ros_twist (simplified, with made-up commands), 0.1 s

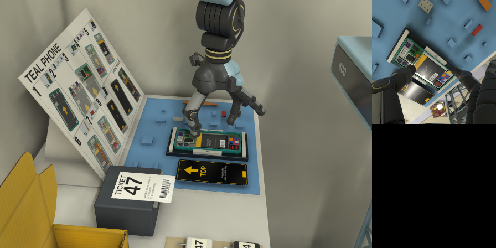R 383 -238 58, -1 0 -100, -86 -51 1, 84, tips 0 -55 176, 30 121 160, 0 52 178, -30 124 157. Camera 475 609 618, -2 -83 -55, -100 1 2

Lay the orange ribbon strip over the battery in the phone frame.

twist: {linear: {x: 0.004, y: -0.075, z: -0.003}, angular: {x: -0.01, y: -0.01, z: 1.47}}
gripper: {position: 0.084}
thumb: {thumb_x: 0.000, thumb_y: 0.000, thumb_z: 0.000}
index: {index_x: 0.000, index_y: 0.010, index_z: -0.016}
middle: {middle_x: 0.000, middle_y: 0.000, middle_z: 0.000}
ring: {ring_x: 0.000, ring_y: 0.000, ring_z: 0.000}
